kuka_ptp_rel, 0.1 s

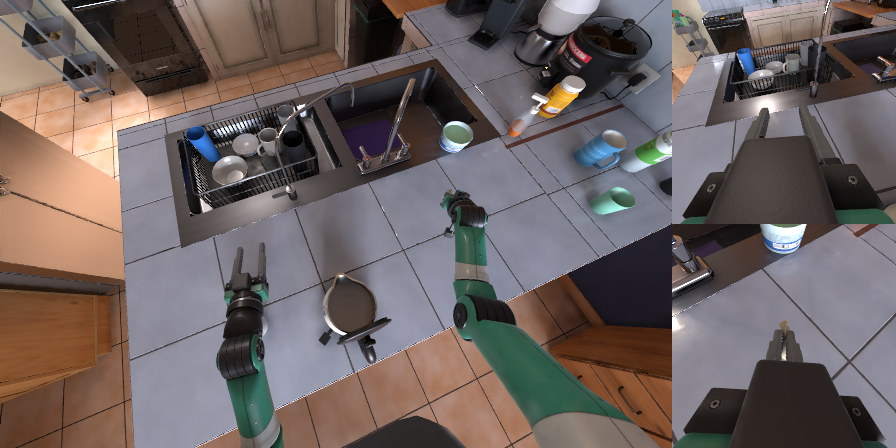R joints 32 24 65 -11 -47 15, 453 -522 64, 51 -48 -72, -68 -73 0, 6. L joints -9 -2 117 0 -50 0, 465 126 200, 90 -14 -42, -16 -99 0, 44. Torso joints 477. Base. Camera 252 -21 753, 34 -13 -93, -37 -93 0

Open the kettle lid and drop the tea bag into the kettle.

R: GRIP(7.6)
